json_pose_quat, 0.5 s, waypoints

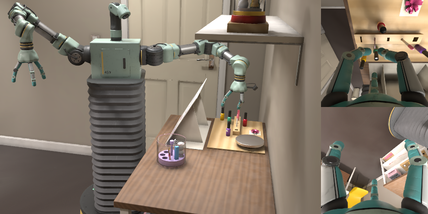R 354 -382 329, 0 0 -100, 0 100 0, 142, tips 0 -82 147, 71 41 147, -71 41 147. L 108 694 122, 0 -1 -100, 96 27 -1, 62, tips 0 17 147, 15 -9 146, -71 -41 146. Base. Camera 1986 242 730, -95 1 -31, 0 100 1
{"right": {"position": [0.354, -0.382, 0.329], "rotation": [0.001, 0.000, -1.000, -0.001], "gripper": 0.142, "thumb": [0.000, -0.082, 0.147], "index": [0.071, 0.041, 0.147], "middle": [-0.071, 0.041, 0.147]}, "left": {"position": [0.108, 0.694, 0.122], "rotation": [0.003, 0.603, 0.798, -0.006], "gripper": 0.062, "thumb": [0.000, 0.017, 0.147], "index": [0.015, -0.009, 0.146], "middle": [-0.071, -0.041, 0.146]}, "base": [0.000, 0.000, 0.000]}

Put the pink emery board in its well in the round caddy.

{"right": {"position": [0.355, -0.381, 0.329], "rotation": [0.000, 0.000, -1.000, -0.001]}, "left": {"position": [0.110, 0.697, 0.099], "rotation": [0.010, 0.602, 0.798, -0.021], "thumb": [0.000, 0.018, 0.147], "index": [0.014, -0.009, 0.146]}}
